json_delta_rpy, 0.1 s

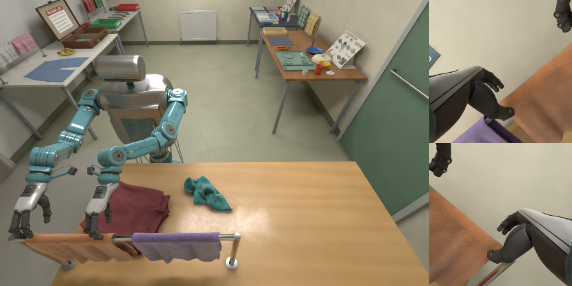R 780 -126 1164, 50 0 -87, 87 0 50, 53, tips 15 14 124, 21 81 125, 4 83 125. L 784 84 1167, 44 0 -90, -90 0 -44, 53, tips 16 -13 125, 21 -80 125, 4 -82 125. Base. Camera 1027 439 1793, -70 0 -72, 1 100 -1

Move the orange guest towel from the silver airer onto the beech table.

{"right": {"position": {"x": 3.3, "y": 0.2, "z": -5.2}, "grip": 0.51, "thumb": {"thumb_x": 0.0, "thumb_y": 3.9, "thumb_z": 0.0}, "index": {"index_x": 0.0, "index_y": -1.7, "index_z": 0.0}, "middle": {"middle_x": 0.0, "middle_y": -1.6, "middle_z": 0.0}}, "left": {"position": {"x": 3.4, "y": -0.3, "z": -6.0}, "grip": 0.49, "thumb": {"thumb_x": 0.5, "thumb_y": -5.7, "thumb_z": -0.5}, "index": {"index_x": 0.0, "index_y": 3.5, "index_z": -0.5}, "middle": {"middle_x": 0.0, "middle_y": 1.5, "middle_z": -0.5}}}
